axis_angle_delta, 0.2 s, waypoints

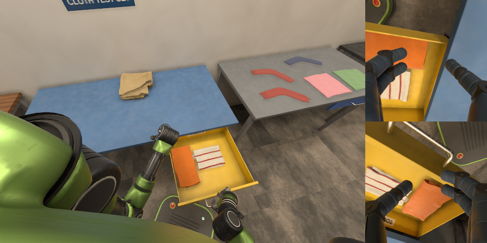R 240 -121 839, 19 12 -98, -93 35 -14, 40, tips 0 -28 145, 12 28 146, -12 29 146. L 428 243 882, 7 6 -100, 77 63 9, 54, tips 0 36 146, 12 -35 147, -12 -35 147. Base. Head 20 55. Camera 99 24 1633, 54 20 -82, 34 -94 0

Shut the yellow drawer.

right position: -0.9 -1.9 -0.5; rotation: 0.07 0.29 -0.96 6.3; gripper: 3.3; thumb: 0.0 0.1 0.0; index: 0.0 -0.2 0.0; middle: 0.0 -0.2 0.0
left position: -0.3 2.0 1.5; rotation: 0.02 0.04 1.00 1.0; gripper: 5.8; thumb: 0.0 0.2 0.0; index: 0.0 -0.3 0.0; middle: 0.0 -0.3 0.0
base: 0.0 0.0 0.0
